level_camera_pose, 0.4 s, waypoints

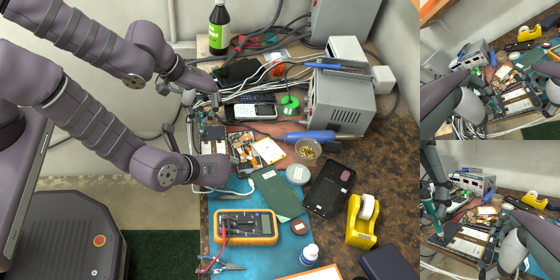R 13 753 522, 4 86 50, 100 -7 4, 40, tips 14 3 134, 15 81 135, 7 35 80, -9 32 70, -22 32 62. L -19 668 613, 3 100 -9, -97 1 -25, 3, tips 15 -33 139, 24 -49 140, 7 -54 140, -9 -29 61, -22 -33 54. Camera 1549, 1 78 63, 100 -1 0
R503688381504586550600493504040t500500500i500500500m500500500r500500500l500500500 L495667403503600491403501475003t500500500i500500500m500500500r500500500l500500500

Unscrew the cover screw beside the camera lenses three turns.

R503689380503587550600494504038t500501500i500499500r500500499 L495663403501600491401500487000t501492498i499503499m499506498
